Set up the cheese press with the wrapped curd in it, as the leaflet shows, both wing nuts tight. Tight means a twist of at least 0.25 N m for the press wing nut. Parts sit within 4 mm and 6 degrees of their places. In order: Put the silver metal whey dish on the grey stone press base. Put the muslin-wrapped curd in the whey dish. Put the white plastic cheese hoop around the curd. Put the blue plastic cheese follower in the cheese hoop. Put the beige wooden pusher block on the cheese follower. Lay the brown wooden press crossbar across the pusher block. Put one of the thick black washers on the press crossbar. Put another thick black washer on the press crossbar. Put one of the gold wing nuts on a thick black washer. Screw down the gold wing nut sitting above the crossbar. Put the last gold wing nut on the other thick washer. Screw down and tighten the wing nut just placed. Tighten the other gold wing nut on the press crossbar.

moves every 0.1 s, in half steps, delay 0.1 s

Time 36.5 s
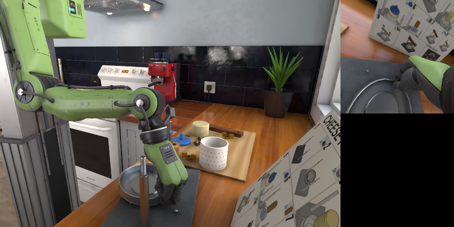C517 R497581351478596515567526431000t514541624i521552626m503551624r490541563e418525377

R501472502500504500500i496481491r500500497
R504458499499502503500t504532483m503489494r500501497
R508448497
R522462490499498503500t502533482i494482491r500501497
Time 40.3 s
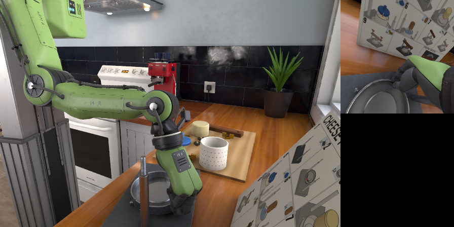C517 R504581344481596519560526425000t514539624i524551626m503550623r490543556e427521374

Rt501500500i501500500m500499500
R505500507t500499500i500501500m499502500
Rt499498500i500503500m499503500
Rt499498499i499504499m499504500
R505496504501500497500t500493499i501512500m499510501r500499502
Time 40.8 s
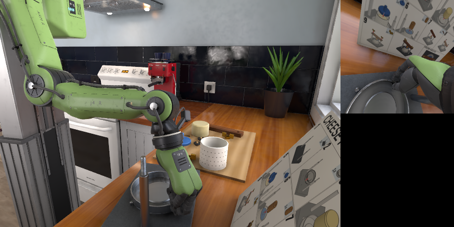C517 R504581345480596519560527425002t514536624i525554625m502552623r490543556e427521374

R504484502501502497500t500485500i500518500m500522502r500499505
R503472505t501479500i500523500m503532501r500499505
R511460516502496499500t500476500i499524500m502531500r500499506
R524456535502488496500t500475500i499525500m503525500r500499505
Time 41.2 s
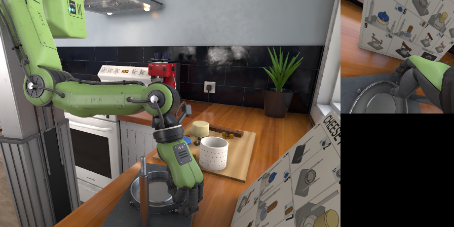C517 R506575347482597519561526425053t515514624i525580625m504584624r490541562e427522374

R541464559503478493500t500477500i499523500m502521501r500499504
R557474582505472489500t500484499m502512501
R563480592505470487500i500507499
R566482596507470485500
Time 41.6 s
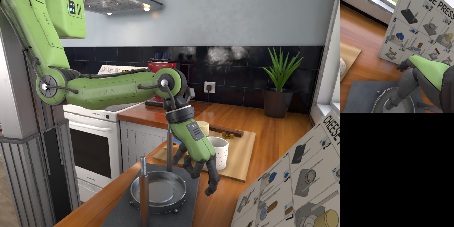C517 R517569362485597519576523439096t515491624i524603625m506604626r490540566e433522383

R567480594506472484500
R571476589505474482500
R576476582504476481500
R580478574502478479500
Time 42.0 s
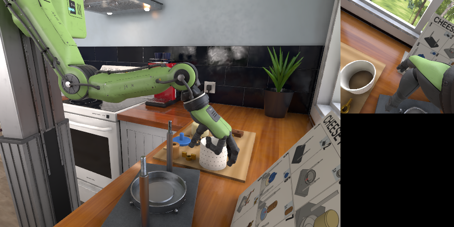C517 R533564381494598520589514457096t514490624i524604625m506604626r490540566e441519393

R573482564501482480500
R563488553500486483500
R548492542500490486500
R533496531500492490500
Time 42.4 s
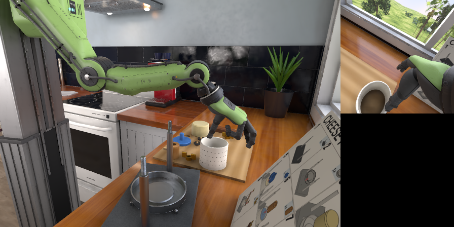C517 R547561393504598520594503467096t515490624i524604625m506604626r490540566e449514399

R517498518501496494500
hold
R500500500
hold
hold
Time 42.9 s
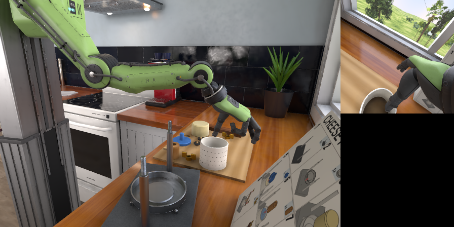C517 R549561395506598520595500469096t515490624i524604625m506604626r490540566e450513400

hold
hold
R499500498500500500500
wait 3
B499500504
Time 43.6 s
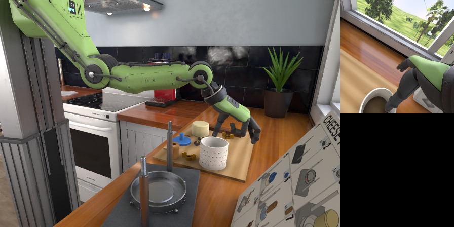C517 R549561395506598520595500469096t515490624i524604625m506604626r490540566e450514400

B495500515
B489500531
R498498504 B483499546
B479499558
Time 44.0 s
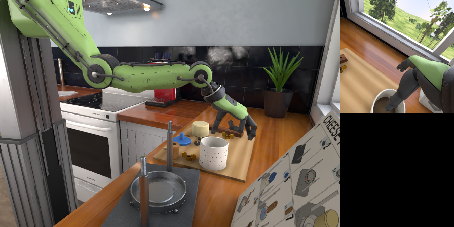C517 R549562409504598521597501477096t514490624i524604625m506604626r490540566e449514406

R498496504 B477499565
B476498569
R502500499 B475498571
B477498566
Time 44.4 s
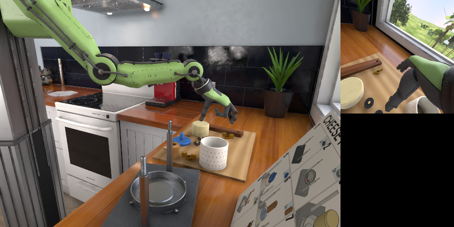C517 R543561445500598521600500497096t515490624i524604625m506604626r490540566e446513421

B480499557
B483499546
B488499532
R502502498 B494500516
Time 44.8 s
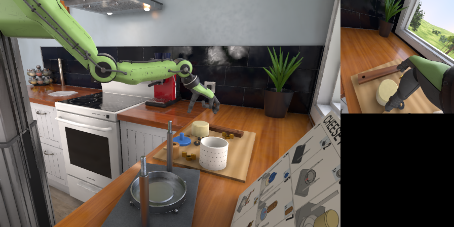C517 R534561468497598521599500512096t515490624i524604625m506604626r490540566e442513430

R501502496
hold
hold
hold
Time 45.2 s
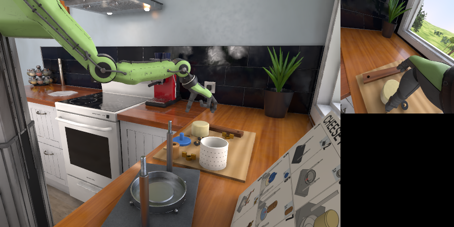C517 R534561468497598521599500512096t515490624i524604625m506604626r490540566e441514430

hold
hold
hold
R502502500
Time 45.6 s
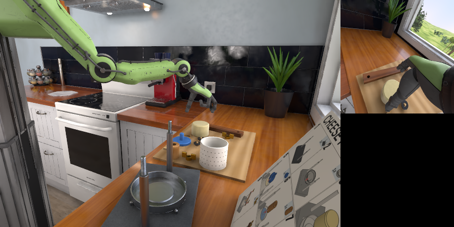C517 R533561469497598521599500512096t515490624i524604625m506604626r490540566e441514430

R501510496500502500500
R503518491
R502524489500504498500
R505520491
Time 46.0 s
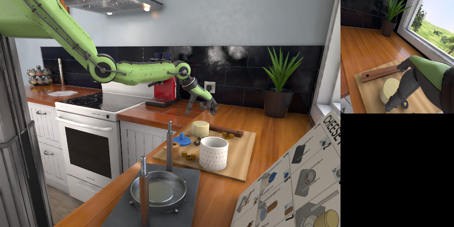C517 R534564467498598521599500511096t515490624i524604625m506604626r490540566e441514430

R503512493500502500500
hold
R500500500
hold
R500502502
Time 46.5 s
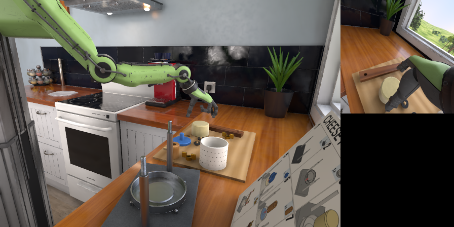C517 R534566466498598521600500510096t515490624i524604625m506604626r490540566e442514429

R500518502
R500536502
R498548500
R498550500
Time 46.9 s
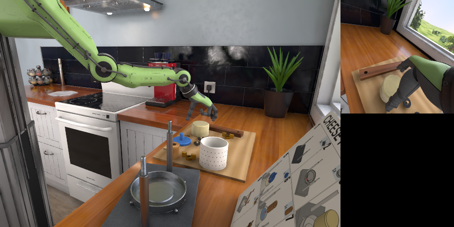C517 R534573467498598521600500510096t515490624i524604625m506604626r490540566e443513429

R500542500
R500530500
R500516498
R500506498
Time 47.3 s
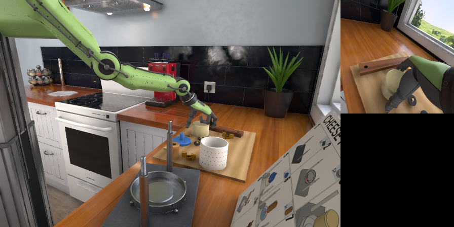C517 R534580467498598521600500510096t515490624i524604625m506604626r490540566e445511430

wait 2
Rt500507501i500496501m500497500
Rm500496500
Rt500506500i500496500m500496500
Rt500504500i500497500m500496500
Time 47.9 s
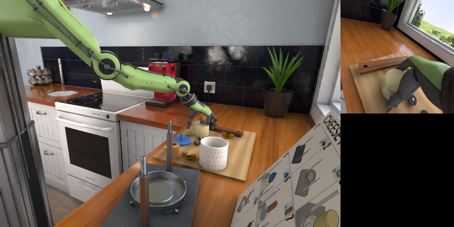C517 R534580467498598521600500510089t515496625i524600626m506601626r490540566e445511430

Rt500504500i500497500m500496500
Rt500505500i500497500m500495500
Rt500505500i500497500m500495500
Rt500505500i500497500m500495500
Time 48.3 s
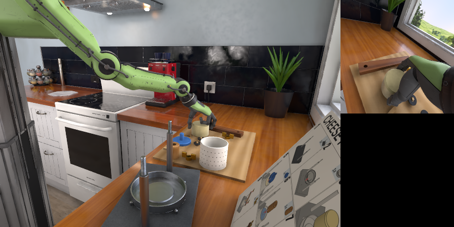C517 R534580467498598521600500510079t515502624i524595626m506595625r490540566e445511430

Rt500505500i500497500m500495500
Rt501500500m501500500
Rt500501500i500502500m501500500
Rt500506500i499500500m500498500
Rt500511500i499497500m500495499r500500497
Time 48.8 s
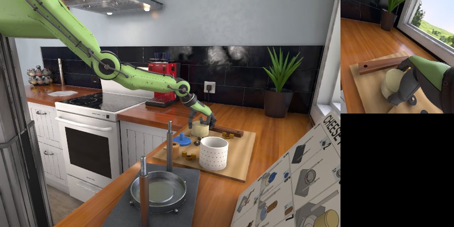C517 R534580467498598520600500510075t515504624i524594626m506593626r490540566e445511430

Ri500496500m500494499
R500496500t500511500i500496500m500493500r500500497
R500480500i500495500r500500497
R500462498500502500500
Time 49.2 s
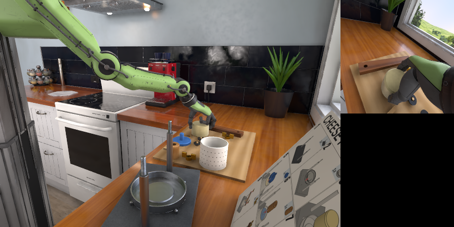C517 R534579466498598520600500510072t515506624i523593625m506593625r490540562e444512429

R501446480502508502500t501511500r500500497
R500438453504516501500
R498440425505526503500r500501497
R496446403505532503500
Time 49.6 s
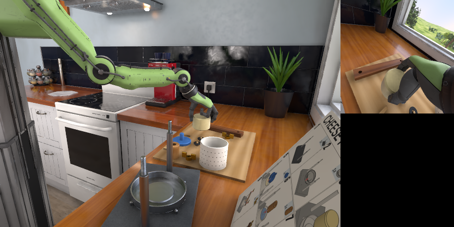C517 R534567457499597523600502498072t515505624i524593625m506592625r490541558e440516424

R495448393502534502500
R492450392502532500500r500501499
R488454390500532500500
R486460389498532500500
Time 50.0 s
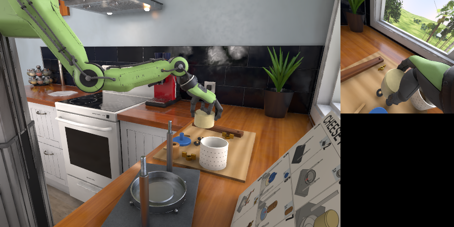C517 R533556434505597524596502473072t515506624i524593625m506592625r490542557e435521410

R484464387498534500500r500501499
R481470386498536500500
R479474384498536498500
R477478384496538499500
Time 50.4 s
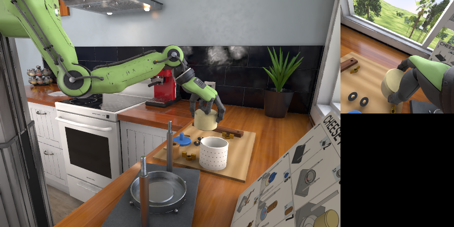C517 R529550409511597521586501448072t515506624i524593625m506592625r490543556e432521394

R475480385496540499500
R473484385496540499500
R469488385496540499500
R466494388496542499500
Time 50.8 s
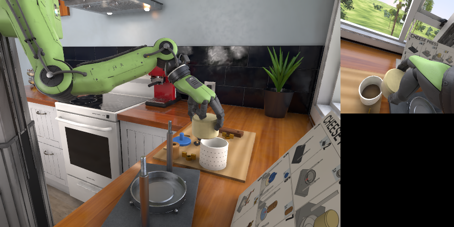C517 R523547384518597514566499425072t515505624i524593625m506592625r490543556e427517377

R454504392496542499500
R442516404496540499500
R426534429498534500500
R415548453500528502500
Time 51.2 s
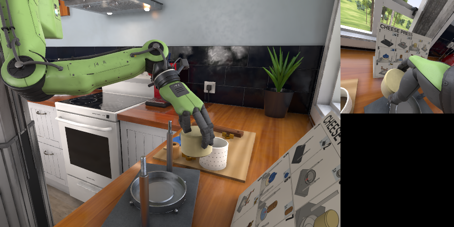C517 R511551363522597506542496409072t515505624i524593625m506592625r490543556e418514364

R419550475502522502500
R429546489505518503500
R447536498505514503500
R462528500503510504500
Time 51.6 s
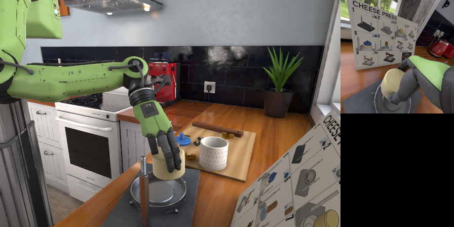C517 R496561359521598505528499404072t515505624i524593625m506592625r490543556e407514359

R480514501
hold
R500498502500500500500
hold
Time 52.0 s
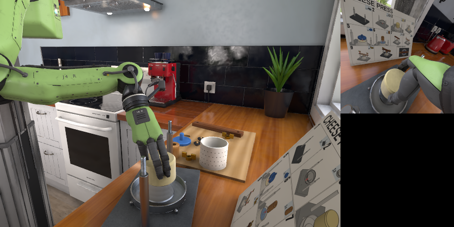C517 R493563359520598505526500403072t515506624i524593625m506592625r490543556e406514359

R500500502
R500508502500494502500
R498518502499490504500
R496524501499488504500
